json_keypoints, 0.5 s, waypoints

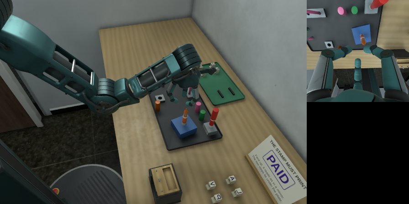R 494 -215 176, -1 1 -100, -87 -48 1, 36, tips 0 -26 153, 22 13 152, -23 13 153. Base. Camera 52 -531 757, 45 49 -75, 73 -69 -1
{"arm": {"points": [495.6, -215.9, 295.6, 518.6, -201.8, 175.4, 469.9, -228.8, 175.8], "thumb": [0.0, -26.1, 152.8], "index": [22.4, 13.0, 152.3], "middle": [-22.9, 13.2, 152.6]}, "base": [0.0, 0.0, 0.000]}

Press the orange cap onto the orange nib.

{"arm": {"points": [489.1, -86.9, 207.1, 515.1, -79.1, 87.0, 461.9, -94.6, 87.2], "thumb": [0.0, -26.8, 152.7], "index": [21.9, 13.2, 152.2], "middle": [-23.4, 13.8, 152.6]}, "base": [-0.2, 0.0, 0.000]}
